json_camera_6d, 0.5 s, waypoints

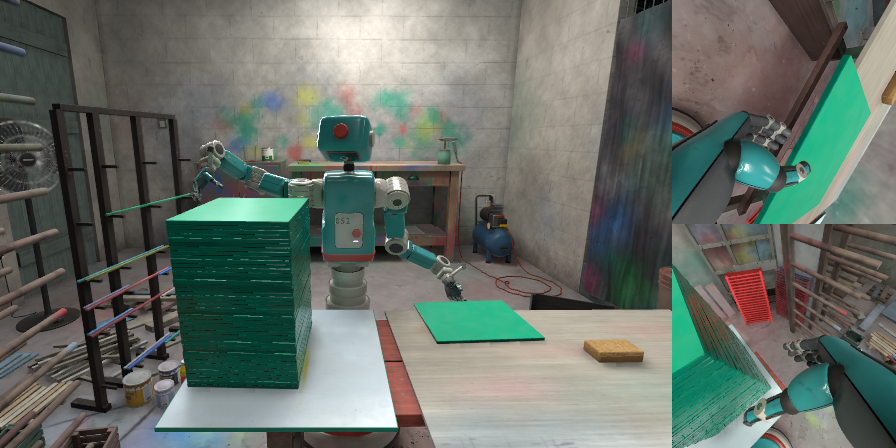R -372 -93 1128, 59 71 -39, -81 49 -32, 63, tips 10 -8 81, 14 69 82, 3 70 83, -8 70 80, -19 69 68. L 431 242 1309, 7 9 -99, -27 -96 -10, 29, tips 10 -11 82, 14 -50 83, 3 -51 83, -8 -51 80, -18 -52 72. Camera 549, 0 -98 -22
{"right": {"position": [-0.372, -0.093, 1.128], "rotation": [0.031, -0.502, -0.864, -0.810, 0.495, -0.316], "gripper": 0.063, "thumb": [0.010, -0.008, 0.081], "index": [0.014, 0.069, 0.082], "middle": [0.003, 0.070, 0.083], "ring": [-0.008, 0.070, 0.080], "little": [-0.019, 0.069, 0.068]}, "left": {"position": [0.431, 0.242, 1.309], "rotation": [0.959, -0.279, 0.047, -0.273, -0.956, -0.104], "gripper": 0.029, "thumb": [0.010, -0.011, 0.082], "index": [0.014, -0.050, 0.083], "middle": [0.003, -0.051, 0.083], "ring": [-0.008, -0.051, 0.080], "little": [-0.018, -0.052, 0.072]}}

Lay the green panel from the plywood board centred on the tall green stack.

{"right": {"position": [-0.373, -0.093, 1.128], "rotation": [0.031, -0.502, -0.865, -0.809, 0.495, -0.316], "gripper": 0.063, "thumb": [0.010, -0.008, 0.081], "index": [0.014, 0.069, 0.082], "middle": [0.003, 0.070, 0.083], "ring": [-0.008, 0.070, 0.080], "little": [-0.019, 0.069, 0.068]}, "left": {"position": [0.416, 0.258, 1.311], "rotation": [0.962, -0.105, 0.253, -0.130, -0.988, 0.081], "gripper": 0.030, "thumb": [0.010, -0.011, 0.082], "index": [0.014, -0.051, 0.083], "middle": [0.003, -0.051, 0.082], "ring": [-0.008, -0.052, 0.080], "little": [-0.019, -0.053, 0.072]}}
